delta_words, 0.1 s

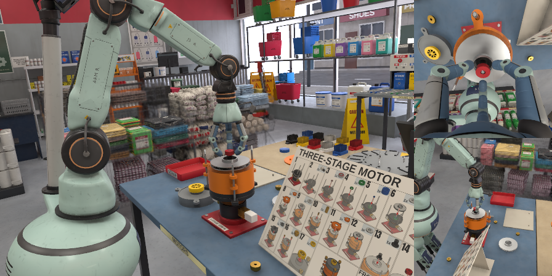R 47 283 986, 0 100 0, -9 0 -100, 43, tips 0 -28 146, 24 14 147, -29 16 147. Base. Camera 1327, -2 24 97, 100 8 0

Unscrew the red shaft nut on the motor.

R up 12 tipaway 0 close 2t500499500i501501500m504498500 B500500500
